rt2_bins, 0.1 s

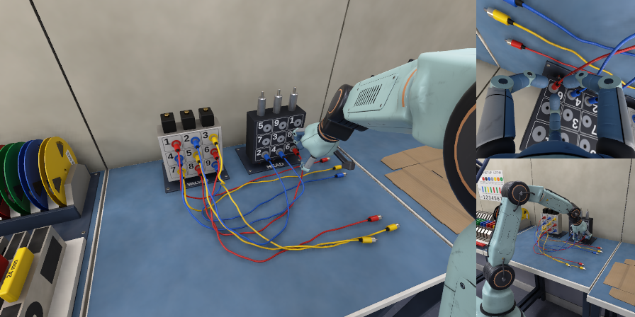R 537 -173 74, 53 -7 -84, 14 99 0, 29, tips 0 -21 132, 18 11 133, -22 11 134. Base. Head -18 38. Camera 76 184 488, 75 -24 -62, -31 -95 0

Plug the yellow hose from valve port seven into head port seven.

0 126 123 126 134 135 108 206 128 128 128 128 128 128 128 128 128 128 128 128 128 128
